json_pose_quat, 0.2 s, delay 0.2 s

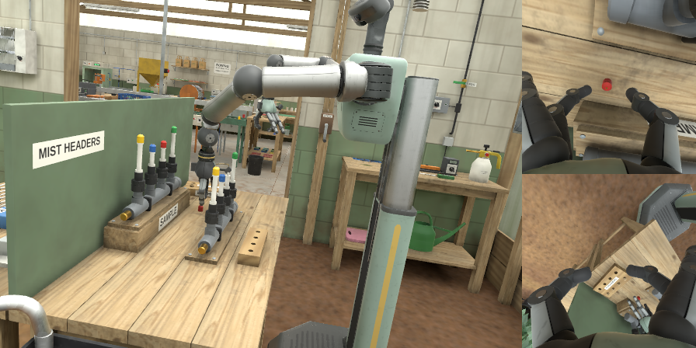R 436 -401 283, 0 0 -100, -78 62 0, 47, tips 0 -33 129, 23 103 129, 0 31 130, -23 103 129. L 580 58 55, 0 -4 -100, -12 99 -4, 51, tips 0 35 145, 23 -103 129, 0 -34 146, -23 -103 129. Base. Camera 238 1387 483, 10 -97 -22, -98 -13 12
{"right": {"position": [0.436, -0.401, 0.283], "rotation": [0.003, -0.434, 0.901, 0.000], "gripper": 0.047, "thumb": [0.000, -0.033, 0.129], "index": [0.023, 0.103, 0.129], "middle": [0.000, 0.031, 0.130], "ring": [-0.023, 0.103, 0.129]}, "left": {"position": [0.580, 0.058, 0.055], "rotation": [0.004, 0.061, -0.998, 0.018], "gripper": 0.051, "thumb": [0.000, 0.035, 0.145], "index": [0.023, -0.103, 0.129], "middle": [0.000, -0.034, 0.146], "ring": [-0.023, -0.103, 0.129]}, "base": [0.000, 0.000, 0.000]}

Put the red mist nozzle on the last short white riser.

{"left": {"position": [0.589, 0.054, 0.034], "rotation": [0.004, 0.065, -0.998, 0.018], "gripper": 0.037, "thumb": [0.000, 0.030, 0.145], "middle": [0.000, -0.028, 0.146], "ring": [-0.023, -0.102, 0.129]}}
